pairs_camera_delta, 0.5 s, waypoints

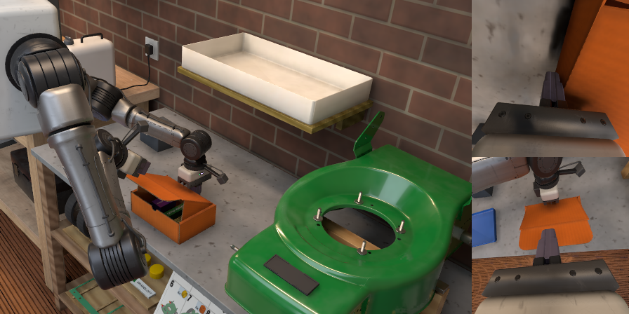R -250 27 1401, 48 27 83, 74 38 -55, 0. L -130 115 1616, -8 87 49, -67 32 -67, 0. Base. Camera 960, 8 -87 -49

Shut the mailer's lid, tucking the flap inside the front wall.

R: position x=-3 y=+6 z=+0 | L: position x=+0 y=+2 z=+0 rotation rx=+0.0 ry=+0.0 rz=+0.0 | base forward=+0 left=+0 turn_left=+0.0
